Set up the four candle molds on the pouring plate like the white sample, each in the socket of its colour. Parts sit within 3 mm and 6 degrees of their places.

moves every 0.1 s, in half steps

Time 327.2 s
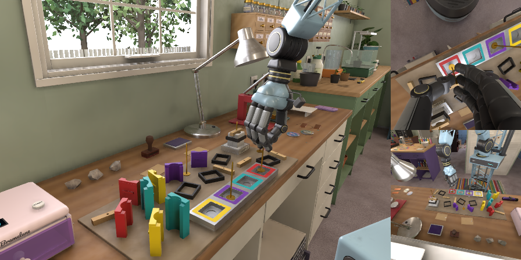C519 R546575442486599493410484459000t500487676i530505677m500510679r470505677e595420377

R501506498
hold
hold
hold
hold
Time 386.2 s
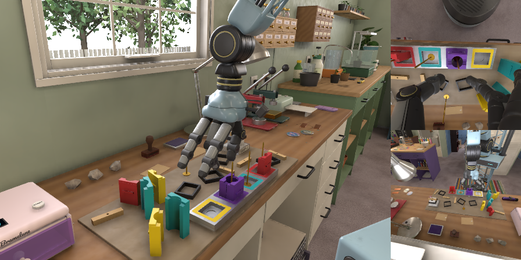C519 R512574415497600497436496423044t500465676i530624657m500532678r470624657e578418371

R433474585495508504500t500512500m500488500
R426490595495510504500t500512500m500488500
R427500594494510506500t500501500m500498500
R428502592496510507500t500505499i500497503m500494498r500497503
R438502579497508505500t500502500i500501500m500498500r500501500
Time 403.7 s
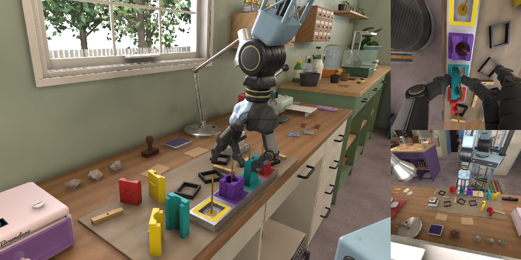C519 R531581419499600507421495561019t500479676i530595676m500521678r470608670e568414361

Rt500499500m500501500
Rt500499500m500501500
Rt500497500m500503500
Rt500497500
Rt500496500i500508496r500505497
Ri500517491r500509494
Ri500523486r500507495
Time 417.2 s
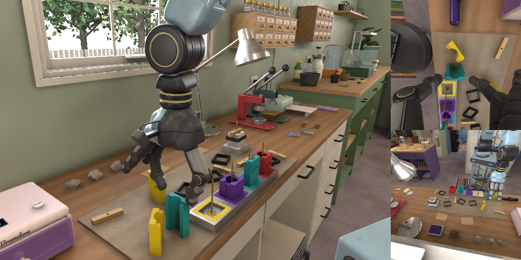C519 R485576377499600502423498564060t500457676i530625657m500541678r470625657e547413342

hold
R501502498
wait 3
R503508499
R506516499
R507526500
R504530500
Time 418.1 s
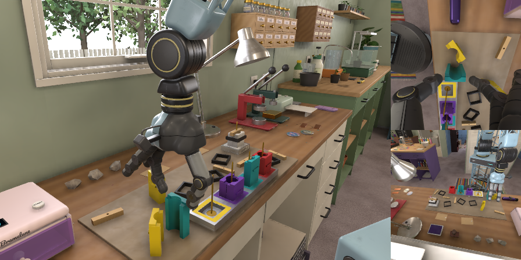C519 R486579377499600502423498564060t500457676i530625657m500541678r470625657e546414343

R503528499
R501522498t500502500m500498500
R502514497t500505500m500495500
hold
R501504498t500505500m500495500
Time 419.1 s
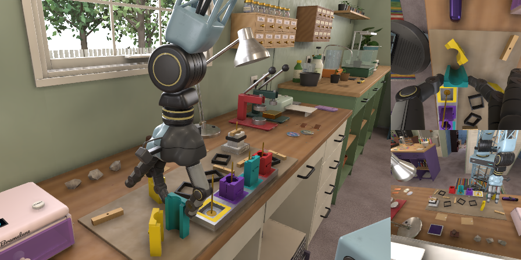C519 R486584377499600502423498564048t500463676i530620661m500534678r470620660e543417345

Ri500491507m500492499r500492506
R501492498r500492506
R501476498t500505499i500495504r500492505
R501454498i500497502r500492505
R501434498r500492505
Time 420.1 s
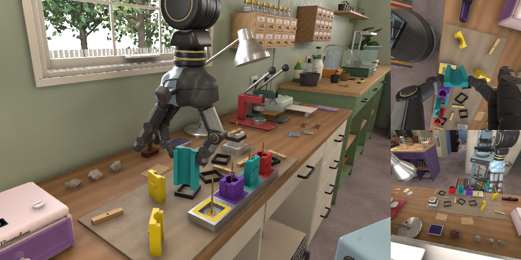C519 R492557385498600502410497544048t500463676i530605672m500534678r470598675e562406337

R564444571501438498500
R564460571499436497500
R564480571499434497500
R564494571501434498500
R564502571501434498500
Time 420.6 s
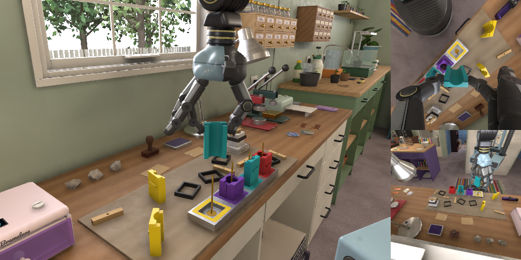C519 R506550401498600501400498495048t500463676i530604673m500534678r470597675e574404339

R566502572501432498500
R567502575501432498500
R569500574501432498500
R568500573501432498500
R564504568503436499500
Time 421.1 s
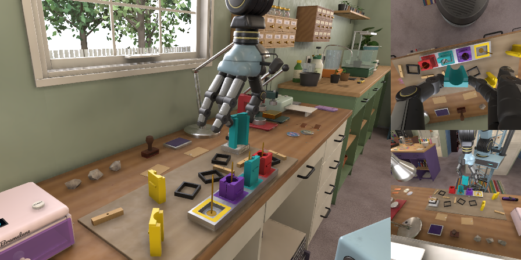C519 R524550422498600499424498435048t500463676i530604673m500534678r470597675e581406348

R548516551502452501500
R530532531500470500500
R512552515501486498500
R504570505
R502580497
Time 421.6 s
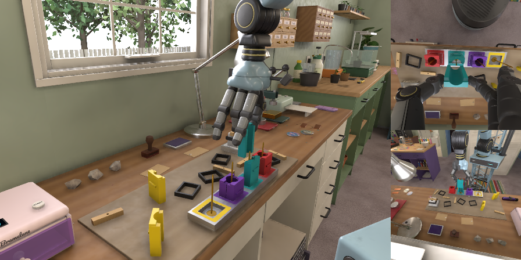C519 R530561428499600499438498422048t500463676i530604673m500534678r470597675e583411359

R502578497
R500570496
R499556497
R501538498
R501522498
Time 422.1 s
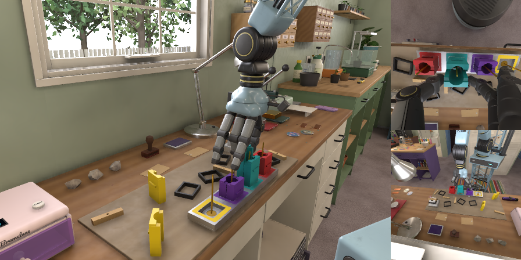C519 R530576428499600499437498422048t500463676i530604673m500534678r470597675e579417369

hold
hold
R501500498
hold
hold
R502502497499498502500
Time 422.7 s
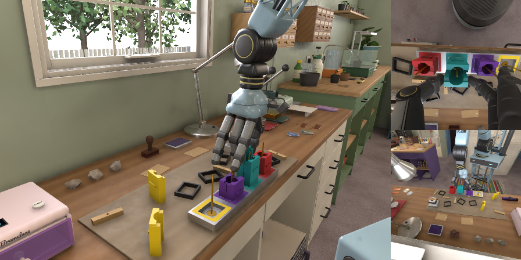C519 R530576428499600499437499422048t500463676i530604673m500534678r470597675e579417370

R500504496498498503500
R500506496497500505500
R503508495
R506508494499500502500
R506510494
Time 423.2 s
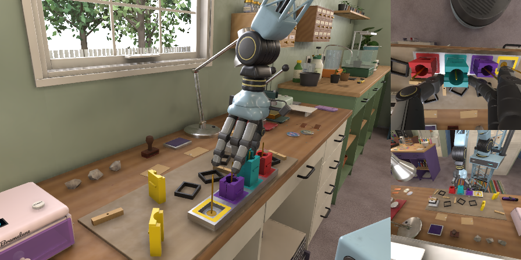C519 R530578427496600498438496422048t500463676i530604673m500534678r470597675e580418371

R502512497
R501514498
R501514498
R501512498
R501510498
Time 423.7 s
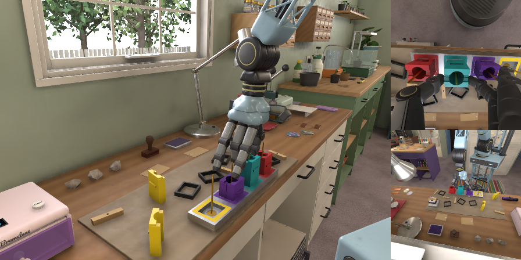C519 R530581427496600497438495422048t500463676i530604673m500534678r470597675e580419373

hold
hold
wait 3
R501502498t500502499i500503498m500496499
Rt500501500i500501500m500499500
Rt500499500m500501500
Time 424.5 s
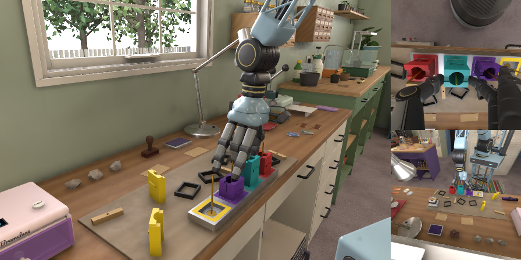C519 R530581427496600498438496422049t500463676i530604673m500535678r470597675e579419374

Rt500499500
Rt500498500i500501500m500501500
Ri500500501m500501500r500502499
Rt500495500i500500501m500504500
Rt500496500i500501500
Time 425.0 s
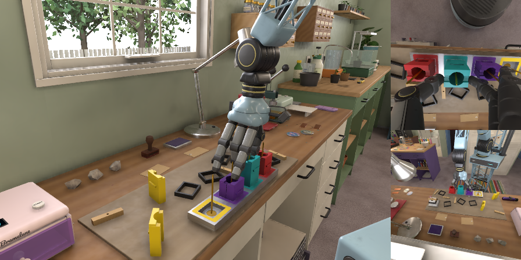C519 R530582427496600497438496422055t500460676i530603673m500538678r470599675e579419374

Rt500497500i500509494r500511494
Rr500516490
Ri500515489r500519487
R501500498i500511491r500515489
R501490498i500509492r500511491
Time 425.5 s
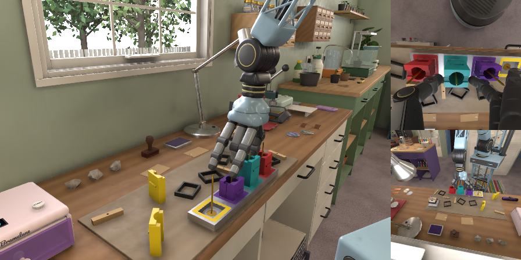C519 R530581427496600497438496422058t500458676i530618663m500540678r470619661e579419374

R501472498i500505496r500507495
R497448493500506500500i500505496r500504497
R489432484500516500500i500503497
R472430466500534500500t500499500i500505496m500501500
R454438445500558500500
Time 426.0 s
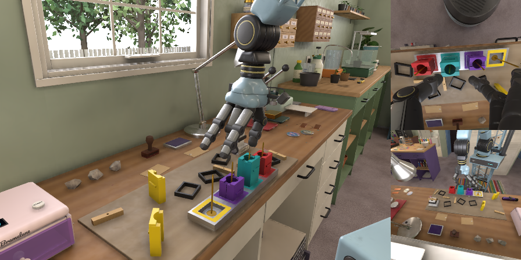C519 R527568423496600498426496433059t500458676i530622659m500540678r470625657e581413364

R443458433499574502500
R439480431499578502500t500499500
R443498433499574502500i500501499
R443504436498572499500
R444506434498572499500
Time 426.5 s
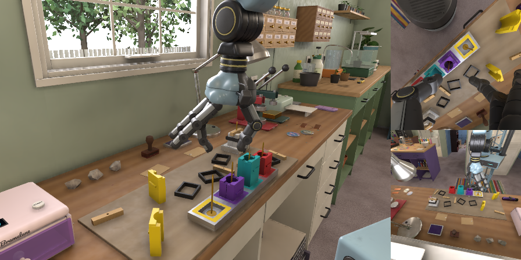C519 R512564406496600501400496492060t500457676i530625657m500541678r470624657e571408349

R446512436499572502500
R446518436499570502500
R447522438499570502500
R445524437499572502500
R445526437499572502500
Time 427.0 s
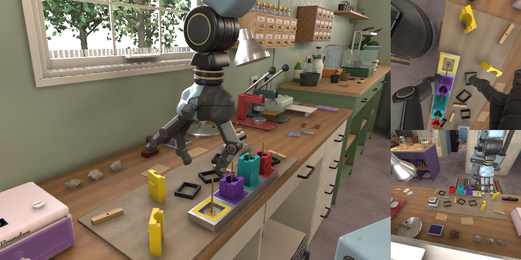C519 R498569391497600503415496552060t500457676i530625657m500541678r470624657e559409342

R446526436499570502500
R446526436499570502500
R444526434499572502500
R444526434499574502500
R443524436500574500500
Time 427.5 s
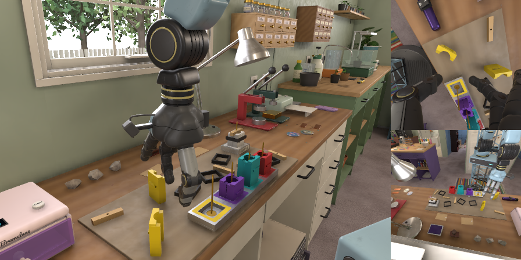C519 R484575375499600504462496593060t500457676i530625657m500541678r470624657e545412333

R444522434500574500500
R452518444499562502500
R468516461499544502500
R484510480499522502500
R494506491
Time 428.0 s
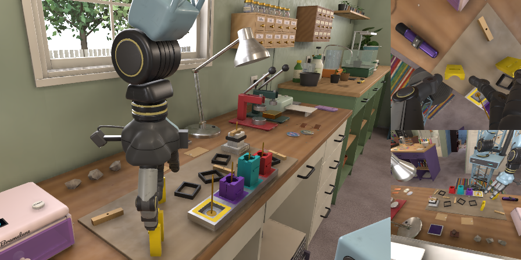C519 R475579365501600503502497600060t500457676i530625657m500541678r470624657e534416324

hold
R501502498502500501500
hold
hold
hold
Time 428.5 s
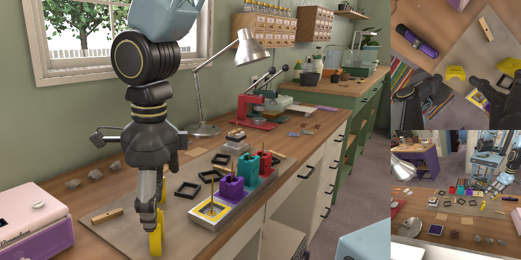C519 R475579365500600504502496600060t500457676i530625657m500541678r470624657e534416324

R506510499498500499500
R507518497497500498500
R506530499
R503534499
R504534498
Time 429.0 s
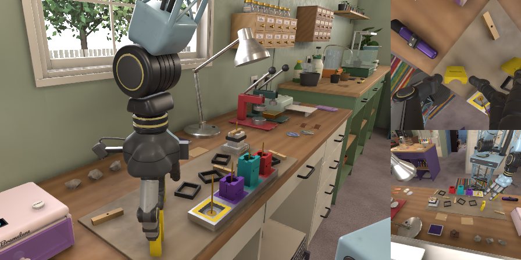C519 R476585365501600502501498600060t500457676i530625657m500541678r470624657e530418326

R501526498t500501500m500498500
R501516498t500505500m500495500
hold
R501504498m500495500
R501504498t500505500m500495500
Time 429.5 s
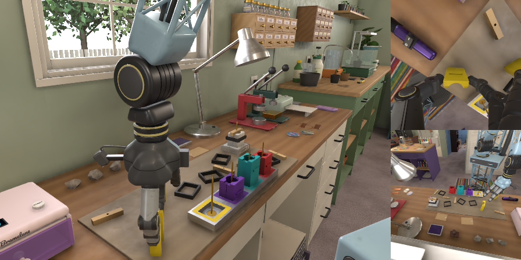C519 R476588365501600502502498600051t500461676i530625657m500536678r470624657e528420327

Rt500501500m500498500
Rt500504500i500496503m500494499r500498501
Rt500504499i500493506m500492498r500494505
Ri500493506r500492506
Rt500506499i500492506m500491498r500492506
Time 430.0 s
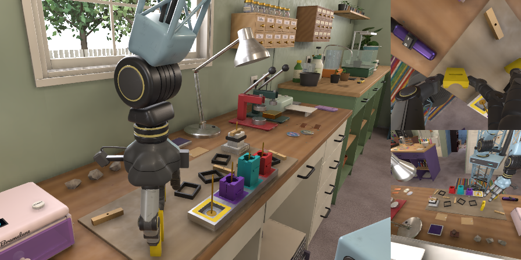C519 R476588365501600502502498600048t500463676i530618662m500534678r470618662e528420328

R504496500500494500500i500492506r500492506
R508486503500484500500i500492506r500492505
R517474511500466500500i500492505r500492505
R529462518500442500500i500492505r500492505
R536450525500426500500i500492505r500492505
